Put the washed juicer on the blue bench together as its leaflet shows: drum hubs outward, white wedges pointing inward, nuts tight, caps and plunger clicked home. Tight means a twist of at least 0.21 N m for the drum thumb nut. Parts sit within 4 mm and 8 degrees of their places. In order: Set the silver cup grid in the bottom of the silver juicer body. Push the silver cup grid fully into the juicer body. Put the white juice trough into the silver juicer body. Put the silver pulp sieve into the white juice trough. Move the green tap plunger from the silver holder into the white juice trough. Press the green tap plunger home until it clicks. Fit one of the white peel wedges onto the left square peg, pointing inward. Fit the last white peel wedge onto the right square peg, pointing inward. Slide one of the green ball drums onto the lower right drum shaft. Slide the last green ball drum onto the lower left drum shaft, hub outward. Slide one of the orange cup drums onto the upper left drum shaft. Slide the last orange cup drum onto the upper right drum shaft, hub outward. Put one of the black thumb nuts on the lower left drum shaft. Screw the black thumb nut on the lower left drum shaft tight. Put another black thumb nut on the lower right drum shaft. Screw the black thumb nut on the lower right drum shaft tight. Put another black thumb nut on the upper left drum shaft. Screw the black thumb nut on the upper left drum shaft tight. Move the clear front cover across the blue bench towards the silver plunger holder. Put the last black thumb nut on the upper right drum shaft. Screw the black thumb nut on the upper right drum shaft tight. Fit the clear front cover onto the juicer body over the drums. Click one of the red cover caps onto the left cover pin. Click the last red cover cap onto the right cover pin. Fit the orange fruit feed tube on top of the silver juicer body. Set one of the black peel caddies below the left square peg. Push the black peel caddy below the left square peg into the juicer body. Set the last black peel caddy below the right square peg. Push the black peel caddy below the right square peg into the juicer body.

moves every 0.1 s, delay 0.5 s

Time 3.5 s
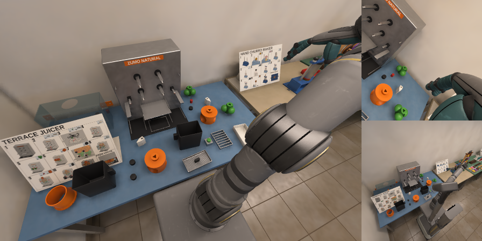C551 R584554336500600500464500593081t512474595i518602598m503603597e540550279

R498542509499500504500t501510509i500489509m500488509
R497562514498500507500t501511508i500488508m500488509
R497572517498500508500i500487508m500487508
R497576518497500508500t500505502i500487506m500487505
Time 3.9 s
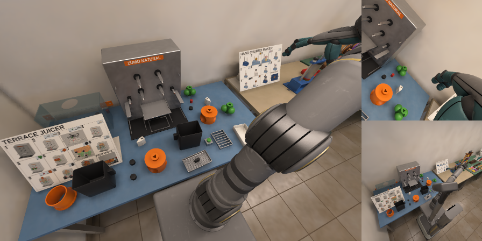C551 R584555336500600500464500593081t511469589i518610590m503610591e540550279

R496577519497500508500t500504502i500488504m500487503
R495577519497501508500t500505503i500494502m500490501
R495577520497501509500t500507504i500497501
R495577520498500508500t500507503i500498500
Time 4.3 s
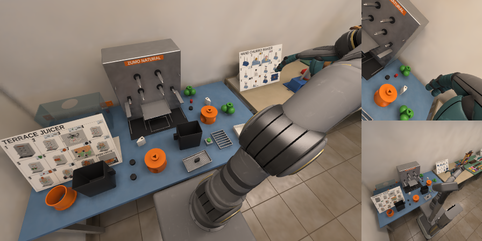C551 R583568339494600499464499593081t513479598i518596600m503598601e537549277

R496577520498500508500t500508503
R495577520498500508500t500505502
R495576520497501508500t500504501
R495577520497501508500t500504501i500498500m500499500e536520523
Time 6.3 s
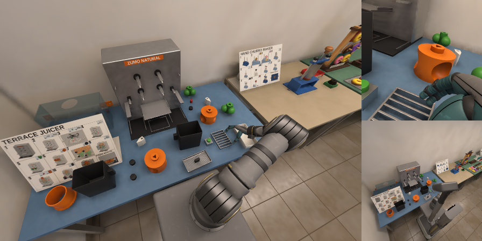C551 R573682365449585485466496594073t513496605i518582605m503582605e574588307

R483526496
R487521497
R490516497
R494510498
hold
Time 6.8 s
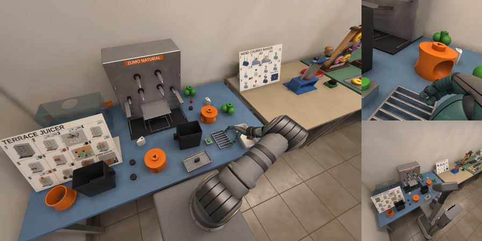C551 R572684365449585485467496594073t513496605i518582605m503582605e575589307

hold
R498502500500500500500m500500501
hold
Rm499500501
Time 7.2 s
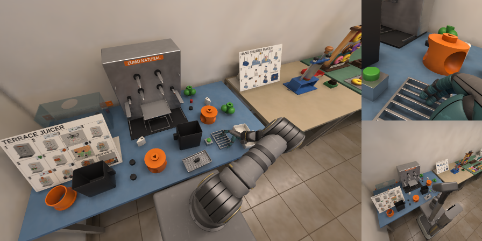C551 R567692364449585485467496594073t513496605i518582605m503582605e576592308

hold
Rt500504500i500495500
hold
Ri500495500
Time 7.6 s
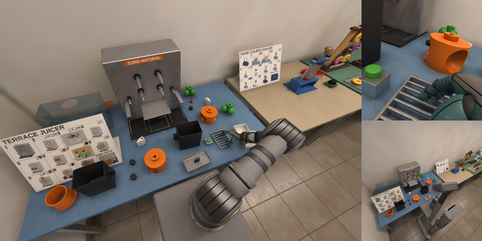C551 R567693364449585486467495594073t513496605i518582605m504582605e576593308

Rt500503499i500495500
Rt500503500i500495500
Rt500504500i500495500
Rt500501500i500499500
Rt500511500i500492500m500496500
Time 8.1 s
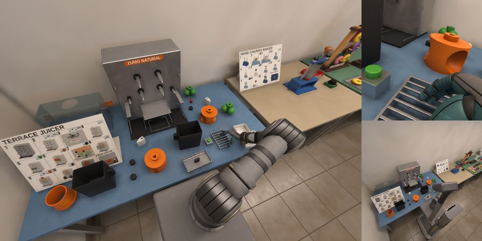C551 R567693364449585487467495594067t513500605i518578605m504582605e576593308

Rt501522499i500485500m500492500
Rt501529497i499480499m500489500
R499500500i499480498
R499499500t501529497
R499494500
R499486500t502529496
R500483500
R500487501
R500493501
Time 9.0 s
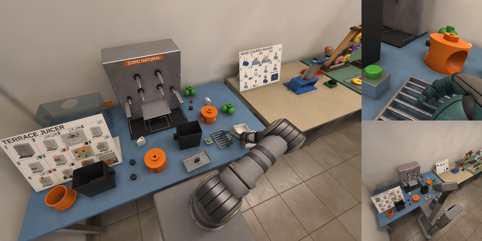C551 R566693364449585486467495594061t513503605i518574606m504581605e576593308

hold
hold
hold
R499490500
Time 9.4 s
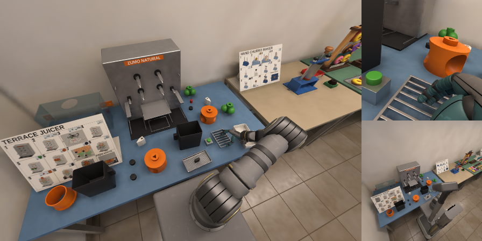C551 R566689363449585486467496594061t513503605i517574606m504581605e575590307

R498481501
R496470501
R493462502499500499500
R487452504497502498500
R479443505495504496500
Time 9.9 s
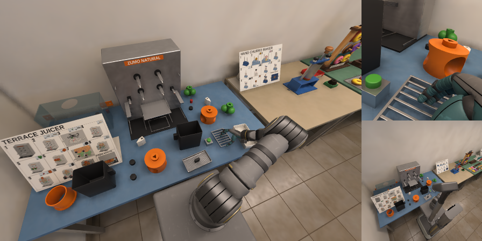C551 R566688364449585486467496594061t513503605i517574606m504581605e575589307

R470437507494505496500
R461434509494506495500
R452437510494507496500
R445441511494508496500
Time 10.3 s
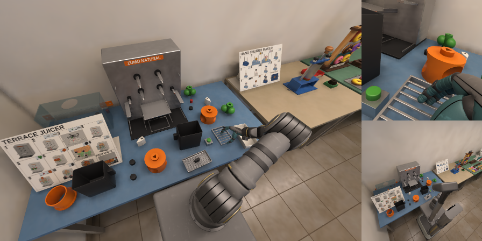C551 R565680364449585485467496594061t513503605i517574606m504581605e572583306

R438447511494509497500
R433453511495509497500
R428461510495510498500
R426469508496511498500
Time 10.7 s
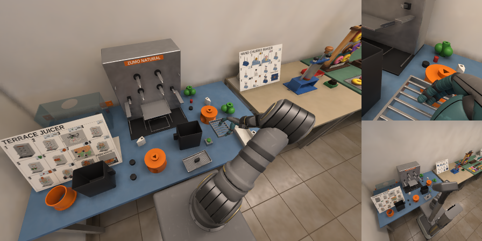C551 R557661366453586483472504596061t513504605i517574606m504581605e560567301

R422477505496513498500
R421485502497515498500
R419495499498518497500
R422503496499520497500
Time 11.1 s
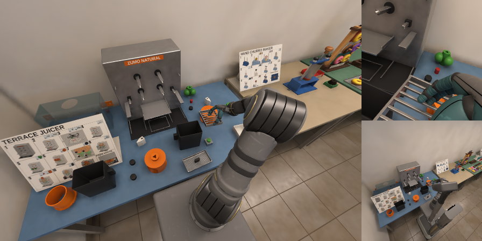C551 R538643369455587481482511598061t513504605i517574606m504581605e543555294

R432509494500519497500
R444512493501518498500
R452514492501517498500
R457517492501517498500e480503507
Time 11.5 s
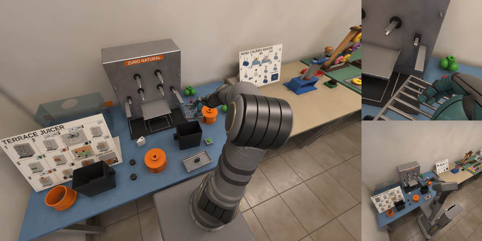C551 R513635371455588483496517599061t513504605i517574606m504581605e531550286

R460521492501518498500e473504510
R462525492501519497500e467507512
R463528492501520497500
R463535494501524495500
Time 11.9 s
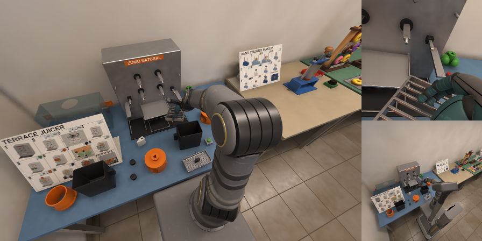C551 R491637370457590491518518597061t513504605i517574606m504581605e525549284

R463544495502529495500
R465552501502533494500
R470557507503534494500
R478558516503533494500
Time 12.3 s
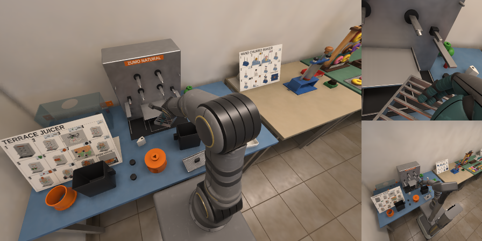C551 R477645367459591499537517591061t513504605i517574606m504581605e518550287

R485556523504530495500
R491549529507525496500
R496540531509520497500
R499530530511515497500
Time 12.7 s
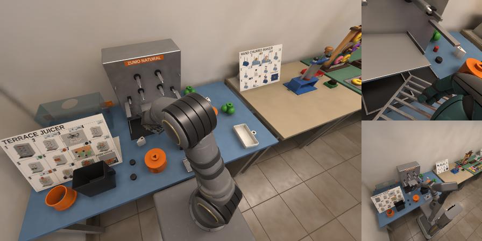C551 R465658366466593511563514576061t513504605i517574606m504581605e501557294

R501522528513511497500
R501516525513508498500
R502512522512506499500
R501507515509504499500
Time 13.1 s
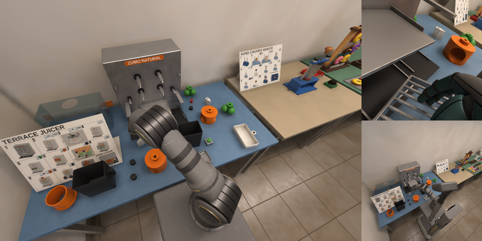C551 R460677373479594525586506550061t513504605i517574606m504581605e483576303

R501503508
hold
hold
hold
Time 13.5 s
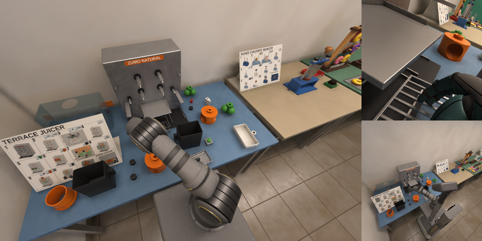C551 R459686383487591540593497537061t513504605i517574606m503581605e476591307

hold
hold
R502499501
R503499501
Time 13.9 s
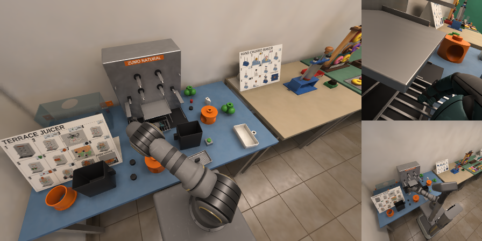C551 R459688387490587547594493533061t513504605i517574606m503581605e475597307

hold
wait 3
R499499503496500500500
R497500505492500500500
R497501505491500500500
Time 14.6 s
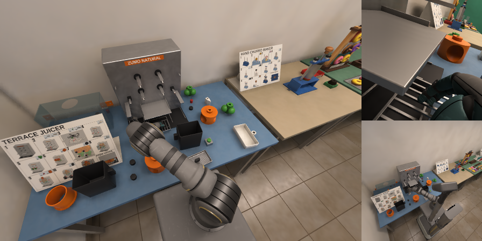C551 R460688387490587548594493533061t513504605i517574606m503581605e475597307

R499502503
R502501502497500500500
R503500501
R502502501499500498500
R501503500499500496500
